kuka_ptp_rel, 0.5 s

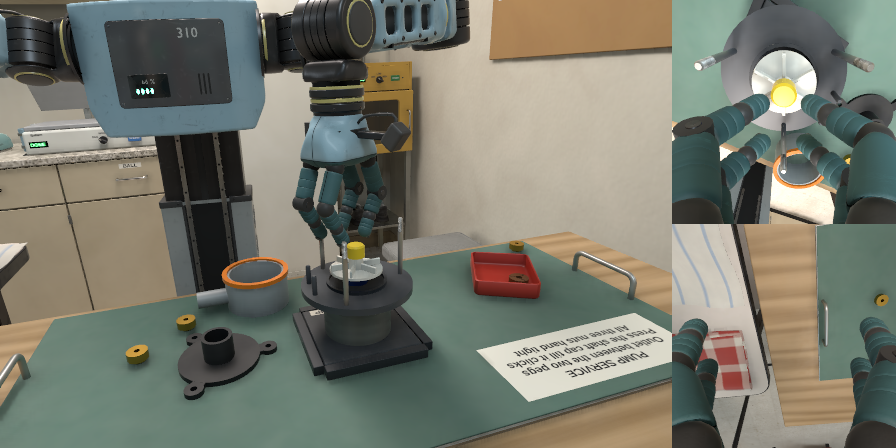R joints 111 54 -102 103 -77 93 138, 470 -234 243, 0 0 -100, 0 100 0, 112, tips 19 -66 131, 19 66 131, -19 66 131, -19 -66 131. L joints 97 53 -101 101 -87 84 -5, 484 230 148, 1 0 -100, 60 -80 0, 23, tips 19 20 131, 19 -19 131, -19 -19 131, -19 19 131. Torso joints 744. Base. Camera 966 146 322, -93 15 -33, 17 98 -4

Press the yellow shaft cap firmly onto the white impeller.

R: PTP_REL {A1 0.01, A2 0.04, A3 0.01, A4 0.07, A5 -0.01, A6 0.00, A7 0.03}
L: PTP_REL {A1 -0.73, A2 -0.06, A3 -0.33, A4 -0.14, A5 -0.60, A6 -0.81, A7 -0.03}
L: GRIP(27.6)
